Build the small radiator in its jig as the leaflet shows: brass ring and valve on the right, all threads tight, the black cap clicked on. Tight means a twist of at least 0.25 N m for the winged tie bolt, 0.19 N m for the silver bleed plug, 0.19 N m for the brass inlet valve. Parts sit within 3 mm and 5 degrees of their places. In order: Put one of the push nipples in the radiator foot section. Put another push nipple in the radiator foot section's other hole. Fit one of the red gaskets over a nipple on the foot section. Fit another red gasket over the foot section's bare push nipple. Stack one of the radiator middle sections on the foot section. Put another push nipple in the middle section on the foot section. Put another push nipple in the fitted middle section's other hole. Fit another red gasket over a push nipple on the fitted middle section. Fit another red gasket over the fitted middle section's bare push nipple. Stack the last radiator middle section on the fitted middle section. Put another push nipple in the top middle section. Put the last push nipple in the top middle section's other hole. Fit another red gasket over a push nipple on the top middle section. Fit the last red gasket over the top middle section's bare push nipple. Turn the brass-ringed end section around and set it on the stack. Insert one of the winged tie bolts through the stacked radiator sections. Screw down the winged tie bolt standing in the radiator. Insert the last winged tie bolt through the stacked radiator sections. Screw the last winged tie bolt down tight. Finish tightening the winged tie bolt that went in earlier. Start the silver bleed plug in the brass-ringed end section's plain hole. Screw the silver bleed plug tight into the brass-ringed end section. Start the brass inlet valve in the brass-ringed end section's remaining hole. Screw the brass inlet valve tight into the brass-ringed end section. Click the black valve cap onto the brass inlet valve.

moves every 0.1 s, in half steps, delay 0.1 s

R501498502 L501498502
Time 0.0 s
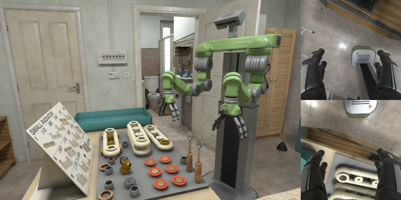C512 R528591527500600500559500419126t518426647i518574647m482574647r482426647e580556577 L596591455500600500441500581126t518574647i518426647m482426647r482574647e648554506

R501494502 L501494502
R501482502e499484498 L501482502e499484498
R501466502e499470498 L501468502e499470498
R501452502e499456498 L501452502e499458498
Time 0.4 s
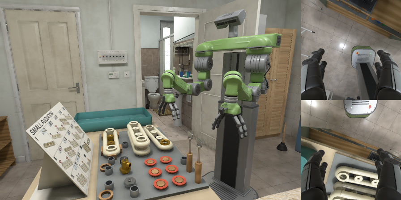C512 R528588527500600500559500419126t518426647i518574647m482574647r482426647e580554577 L596588455500600500441500581126t518574647i518426647m482426647r482574647e648552506

R502448503e499452498 L502448503e499454498
R502448503e499450498 L502446503e499452498
R501452502e499452498 L501450502e499454498
R501454502e499454498 L501454502e499454498
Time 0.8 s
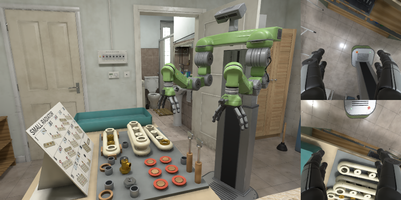C512 R528578527500600500559500419126t518426647i518574647m482574647r482426647e580545577 L596578455500600500441500581126t518574647i518426647m482426647r482574647e648543506

R501454502e499454498 L501454502e499454498
R501452502e499454498 L503452500e499454498
R501456502e499458498 L503456500e499456498
R501466502e499466498 L501466502e500462500
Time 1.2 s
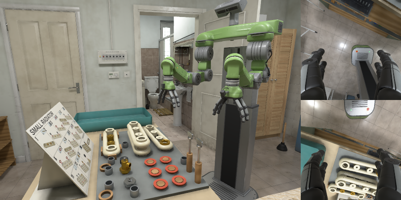C512 R527568527500600500559500419126t518426647i518574647m482574647r482426647e579535577 L596568455500600500441500581126t518574647i518426647m482426647r482574647e648533506

R502480503e500480500 L502482503e501476502
Le501490502
L501498502
hold
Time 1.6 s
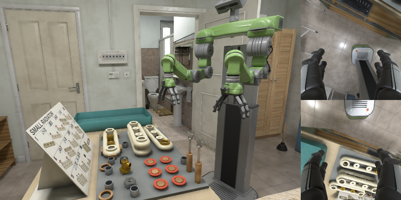C512 R528565527500600500559500419126t518426647i518574647m482574647r482426647e580530577 L596565455500600500441500581126t518574647i518426647m482426647r482574647e648527506

hold
R503498500
B502502500
B507506500
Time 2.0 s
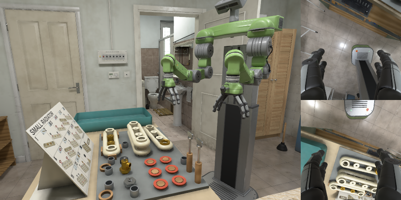C512 R528565527500600500559500419126t518426647i518574647m482574647r482426647e580530577 L596565455500600500441500581126t518574647i518426647m482426647r482574647e648527506

B514511499
R499500496 B521516499
B527522499
B534527498
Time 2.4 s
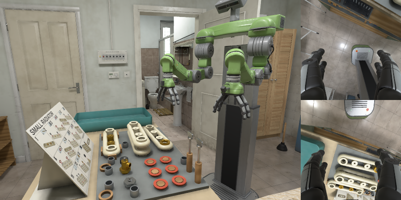C512 R526565520500600500559500419126t518426647i518574647m482574647r482426647e578530571 L594564448500600500441500581126t518574647i518426647m482426647r482574647e646527500

B539531498
B544534498
B548538498
B552541497
